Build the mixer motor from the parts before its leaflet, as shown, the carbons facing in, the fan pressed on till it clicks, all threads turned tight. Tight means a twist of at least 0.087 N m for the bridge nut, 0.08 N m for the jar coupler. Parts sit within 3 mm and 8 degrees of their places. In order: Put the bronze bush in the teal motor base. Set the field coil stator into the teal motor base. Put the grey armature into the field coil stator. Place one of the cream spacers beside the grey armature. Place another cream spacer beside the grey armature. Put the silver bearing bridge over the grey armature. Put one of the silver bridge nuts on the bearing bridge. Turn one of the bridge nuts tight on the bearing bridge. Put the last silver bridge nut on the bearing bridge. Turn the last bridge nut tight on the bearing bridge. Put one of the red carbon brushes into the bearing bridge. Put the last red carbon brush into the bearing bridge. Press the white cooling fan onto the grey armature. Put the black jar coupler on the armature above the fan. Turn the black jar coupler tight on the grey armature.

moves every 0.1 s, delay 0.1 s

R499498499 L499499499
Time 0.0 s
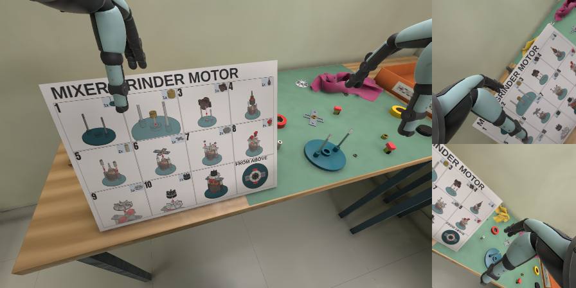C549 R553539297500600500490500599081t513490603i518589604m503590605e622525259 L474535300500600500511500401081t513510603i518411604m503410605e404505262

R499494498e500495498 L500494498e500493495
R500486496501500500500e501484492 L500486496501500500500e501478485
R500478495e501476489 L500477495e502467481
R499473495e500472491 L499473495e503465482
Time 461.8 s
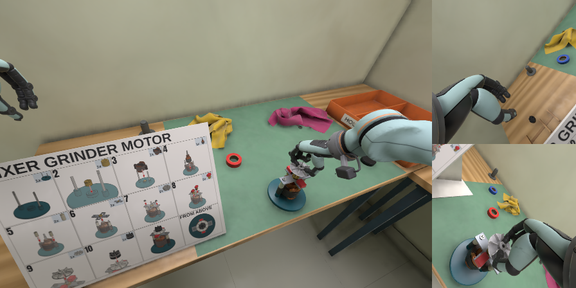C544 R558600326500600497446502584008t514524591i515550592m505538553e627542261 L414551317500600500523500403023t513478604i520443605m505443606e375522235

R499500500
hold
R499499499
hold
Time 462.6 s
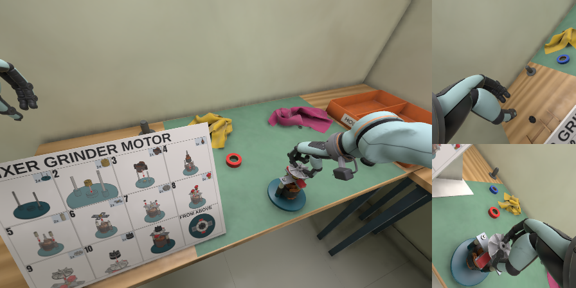C544 R558601325500600497446502584008t514524591i515550592m505538553e627543261 L414551317500600500523500403023t513478604i520443605m505443606e375522235

R501498499
R502498499
R501499500
R500499501
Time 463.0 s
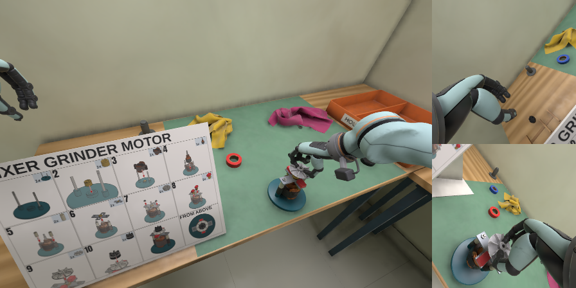C544 R558601326500600497446502584008t514524591i515550592m505538553e627543261 L414551317500600500523500403023t513478604i520443605m505443606e375522235

R499499501
hold
R499499498
hold
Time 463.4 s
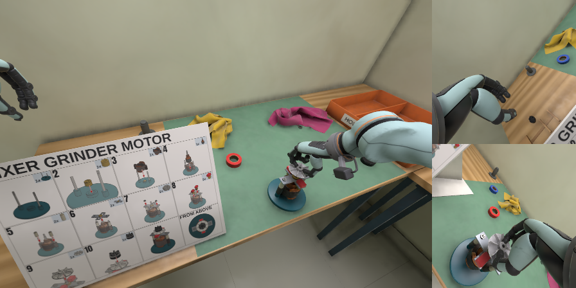C544 R558601326500600497446503584008t514524591i515550592m505538553e627543262 L414551317500600500523500403023t513478604i520443605m505443606e375522235

R500500498
R500501498
R500501499
hold
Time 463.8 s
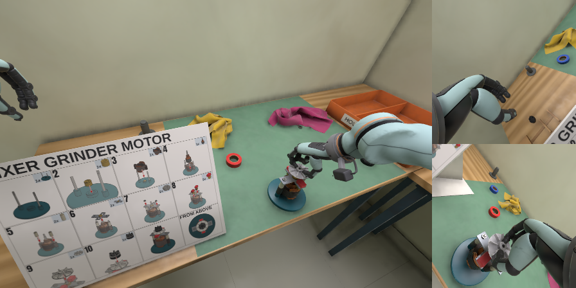C544 R558602326500600497446503584008t514524591i515550592m505538553e627543262 L414551317500600500523500403023t513478604i520443605m505443606e375522235

hold
hold
R500504499
R500510499
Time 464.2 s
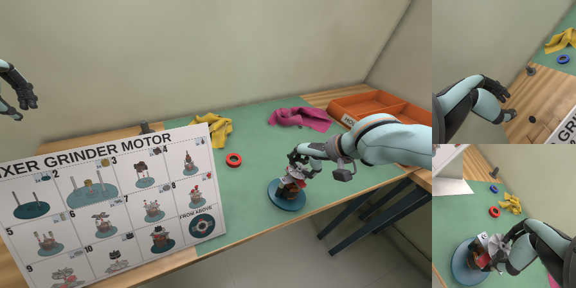C544 R558602326500600497446502584008t514524591i515550592m505538553e627543262 L414551317500600500523500403023t513478604i520443605m505443606e375522235

R500509499500500501500
R500507499
R500508499
R500510499
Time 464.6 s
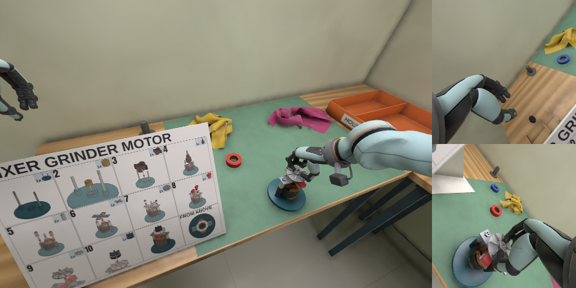C544 R558606326499600497446502584008t514524590i515551591m505538553e627545263 L414551317500600500523500403023t513478604i520443605m505443606e376522236

R500510500
hold
hold
R500504500
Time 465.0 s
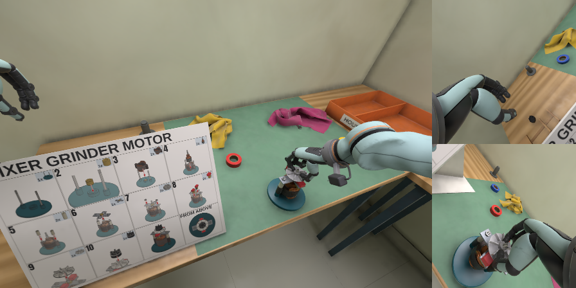C544 R558606327499600498446501584008t514524590i515551591m505538553e627546264 L414551318500600500523500403023t513478604i520443605m505443606e376522237

R500499499
R500496499
R500495499
R500495499
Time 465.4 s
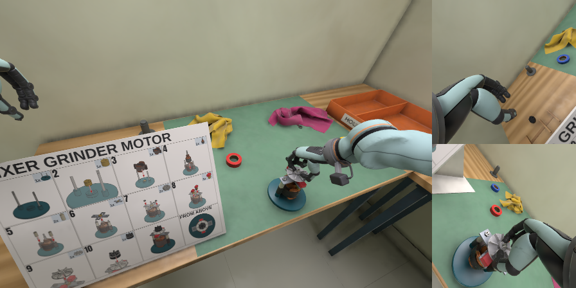C544 R558605326499600496446502584008t514524591i515550592m505538553e627545262 L414551317500600500523500403023t513478604i520443605m505443606e375522235

hold
hold
hold
R500499499
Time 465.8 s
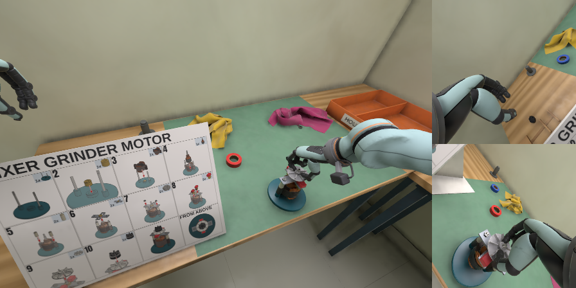C544 R558605326499600497446502584007t514524591i515550592m505538553e627545262 L414551317500600500523500403023t513478604i520443605m505443606e375522235

R500500499
R500500499
hold
hold
Rt501508496i501492496
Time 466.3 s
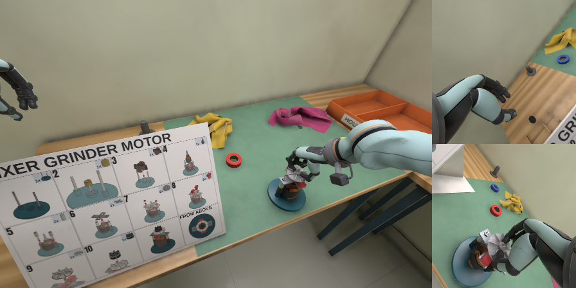C544 R558605326499600497446502584007t514524591i515550592m505538553e627545262 L414551317500600500523500403023t513478604i520443605m505443606e375522235

Rt501502498i500500498m500499504
Rt500496499i499508499m500499507
Rt500493500i499511499m500500506
Rt500492501i499511500m500500505
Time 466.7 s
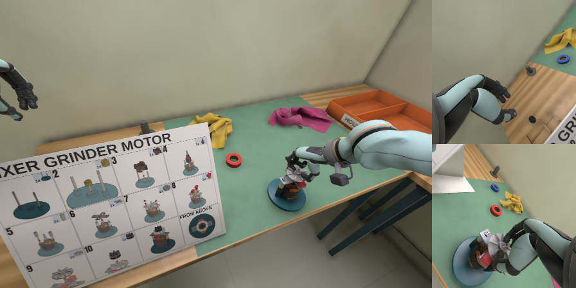C544 R558605326499600497446502584011t514522591i515554591m505537558e627545262 L414551317500600500523500403023t513478604i520443605m505443606e375522235

Rt500494500m500500504
Rt500498499i500502500
Rt500501499m500500501
hold
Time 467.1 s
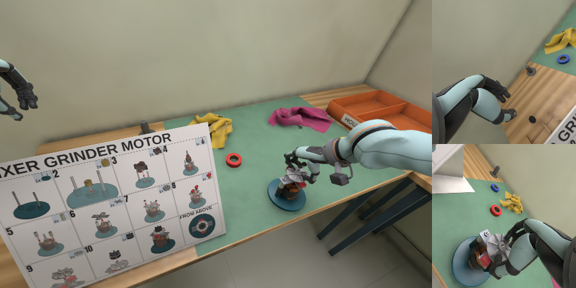C544 R558605326499600497446502584021t514516590i514563591m505537563e627545262 L414551317500600500523500403023t513478604i520443605m505443606e375522235

hold
R500490499 L498499500500504500500t500506500i500494500m500494499
R500480499 L495498502500508500500t500512500i500488500m500488499
R501472499500503499500 L492498503500512500500m500489500
R503468501500507499500 L491499505500515500500i500494500
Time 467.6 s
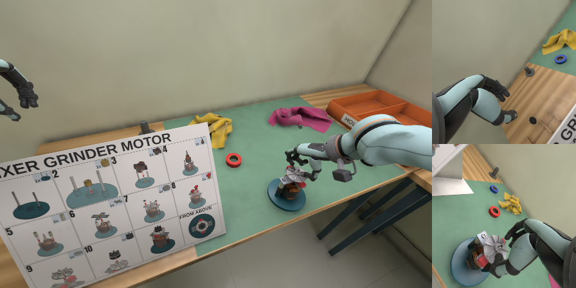C544 R558601326499600497446502584020t514517590i514562591m505537562e627543261 L413551318500600500517500401033t513483604i520438605m505438605e375523234

R506473502501511500500 L490499505500517500500
R508481503501515500500 L490499506500518500500
R508486504501516500500 L490499506500518500500
R509487504501516500500 L490499506501517500500
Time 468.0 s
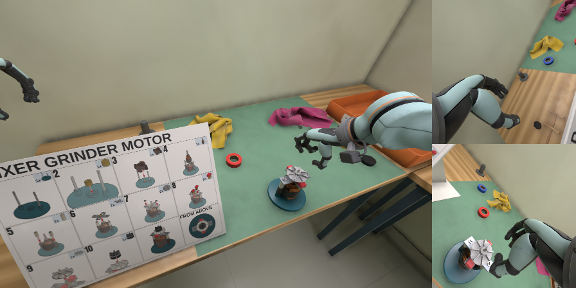C544 R561590327499600498460502592020t514517590i514562591m505537562e627539260 L408551321500600500491500400046t513490604i520432605m505431605e374525234

R509487504501516499500 L490498506501517500500
R509487504501516499500 L490498506500518500500
R508488504501516499500 L490499506500518500500
R507489503501514499500 L490500506500518500500
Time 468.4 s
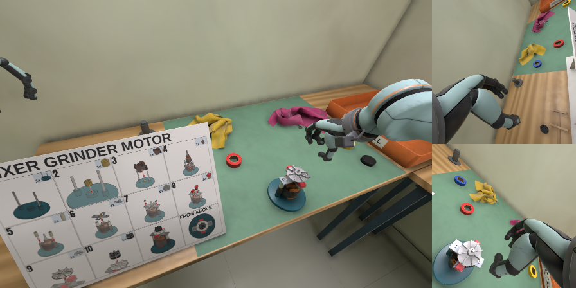C544 R564585330499600499484501599020t514517590i514562591m505537562e627538260 L404551324500600500465500406046t513490604i520432605m505431605e374526235

R506492502500511499500 L490501506500518500500
R504494501500507499500 L490504506501518500500
R502496500500503500500 L490508505501518500500
L491514505500517500500
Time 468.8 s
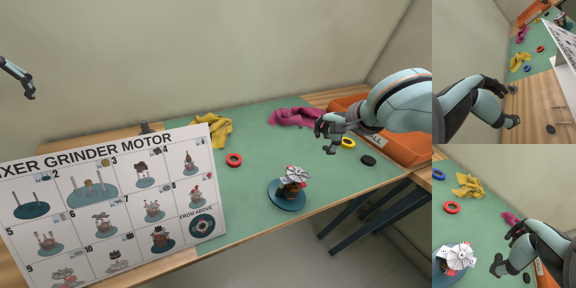C544 R567582331500600500501500600020t514517590i514562591m505537562e626538261 L399552327500600500440500420046t513490604i520432605m505431605e375528240

L492529504500513500500e501507511
L495543502500509501500e498511505
L496549501500506501500e497513504
L497550501500504500500
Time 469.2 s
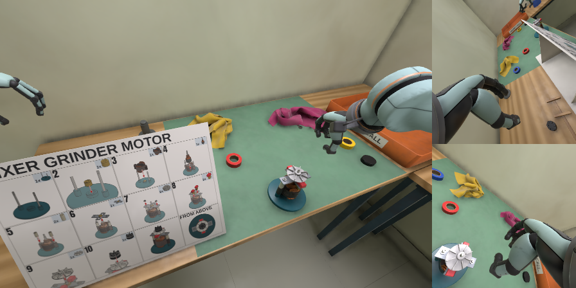C544 R567582331500600500502500600020t514517590i514562591m505537562e626537261 L396565329500600500425500434046t513490604i520432605m505431605e375531244

L498550500500504500500
L498550500500504500500
L498550500500504500500
L498549501501504500500
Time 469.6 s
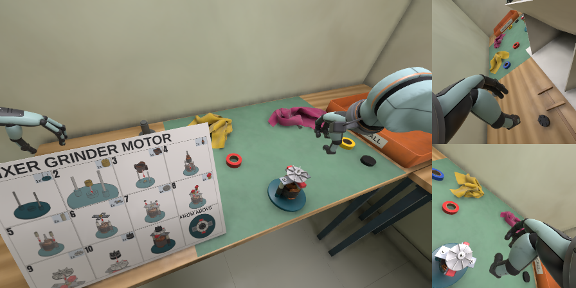C544 R567582331500600500502500600020t514517590i514562591m505537562e626537262 L394588330500600500420500440046t513490604i520432605m505431605e373538246

L499547501501504500500
L499543500500503500500
L499534499500502500500
L499522499501502500500e500520505
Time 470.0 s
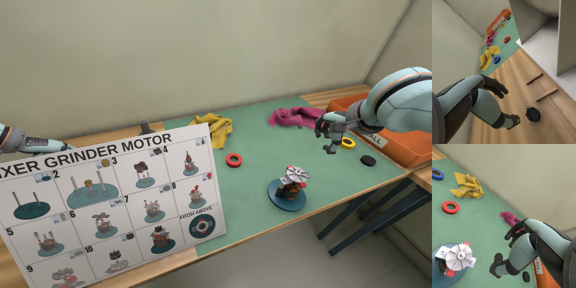C544 R567582331500600500502500600020t514517590i514562591m505537562e626537261 L393612331500600499417500445046t513490604i520432605m505431605e373549250

L500510499
hold
hold
hold
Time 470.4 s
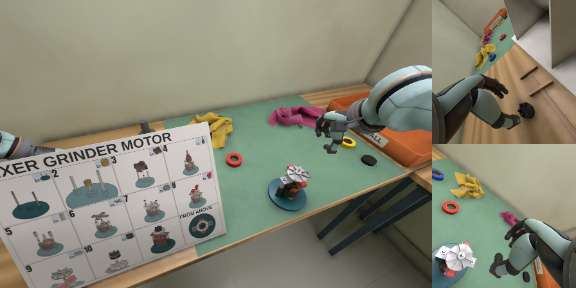C544 R567581331500600500502500600020t514517590i514562591m505537562e626537261 L393616331500600500416500446046t513490604i520432605m505431605e373552250

L500505495
L499513492
R500499499 L500519494
L500523496
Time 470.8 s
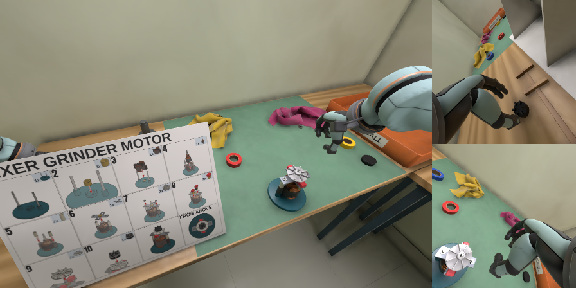C544 R567581331500600500502500600020t514517590i514562591m505537562e626537261 L393620329500600500416500446046t513490604i520432605m505431605e373553249

L500519498500500501500e502515504
L500513499
L500506498
hold
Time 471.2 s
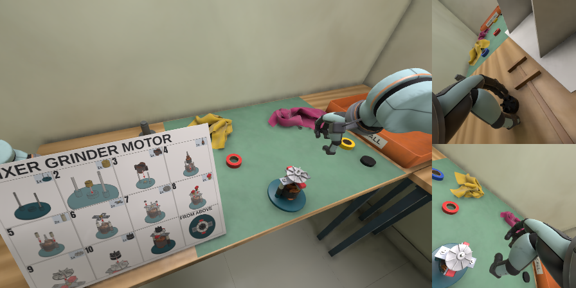C544 R567582331500600500502500600020t514517590i514562591m505537562e626538262 L393630329500600500416500446046t513490604i520432605m505431605e373559250

L501498499
hold
Lt500496500i500503500m500503500
Lt500494500i500505500m500505500
Li500505500
Lt500496500i500505500m500505500
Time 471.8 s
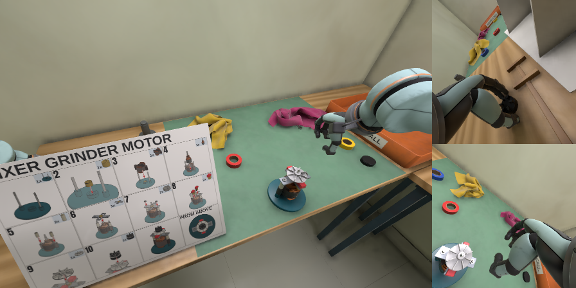C544 R567582331500600500502500600020t514517590i514562591m505537562e626538262 L393629329500600500416500446039t513486604i520435605m505434605e373559250

Lt500496500i500505500m500505500
Li500505500m500505500
Lt500497500i500505500m501505500
Lt500497500i500505500m501505500
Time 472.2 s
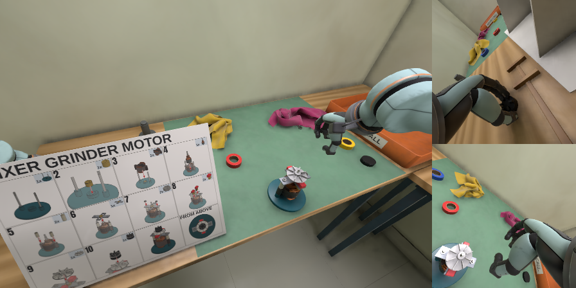C544 R567582331500600500502500600020t514517590i514562591m505537562e626538262 L393629329500600500416500446030t513483604i520440605m505440605e373559250

Lt500496500i500505500m500505500
Lt500501500i500499500m500503500
Lt500496499i499501499m500501499
Lt500491498i499503499m500503498
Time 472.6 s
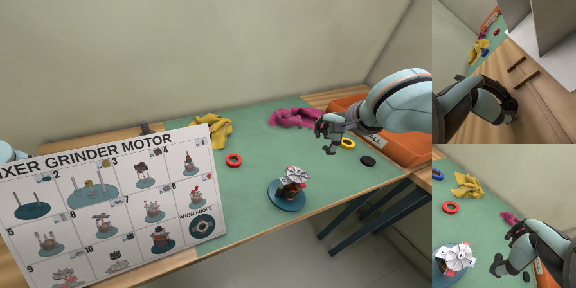C544 R567582331500600500502500600020t514517590i514562591m505537562e626538262 L393629329500600500416500446027t513483605i520443606m505444606e373559250

Li499504499
Lt500494499
hold
hold
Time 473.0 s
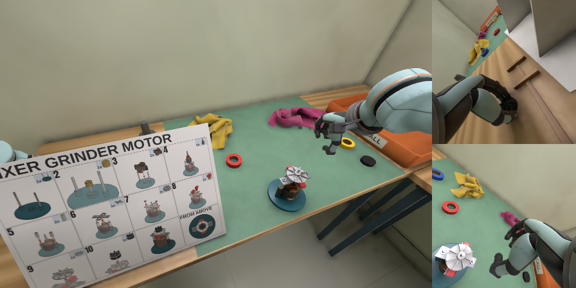C544 R567582331500600500502500600020t514517590i514562591m505537562e626538262 L393629329500600500416500446025t513481604i520443605m506443605e373559250

L500489499t501494499
L501478500500499500500
L505470504500496500500t501493499
L509468509500493500500t500493499
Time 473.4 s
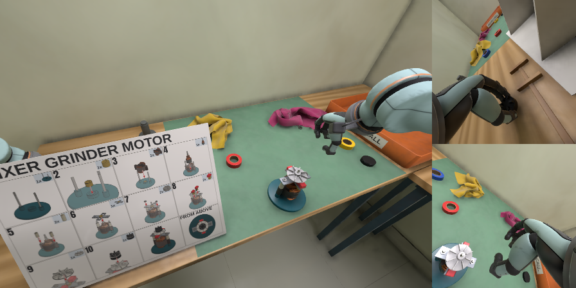C544 R567582331500600500502500600020t514517590i514562591m505537562e626538262 L393624329500600500417500445025t513481604i520443605m506443605e372556249

L514470516500488500500
L519474521500484499500i500504499
L520477523500483499500t500492499
L520478523500483500500
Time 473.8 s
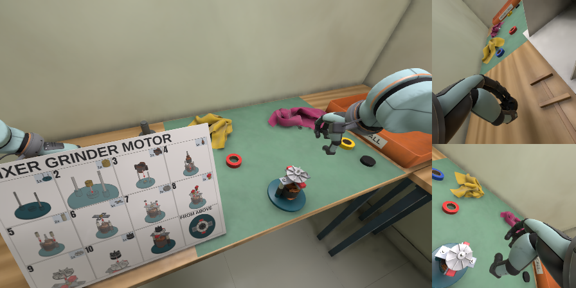C544 R567582331500600500502500600020t514517590i514562591m505537562e626538262 L400612337500600500429500429025t513481604i520444605m506443605e374550253

L521477523501483500500m500504499
L520477523501483500500t501491498i499504499
L520477522501482500500
L520477521501482500500e515483519
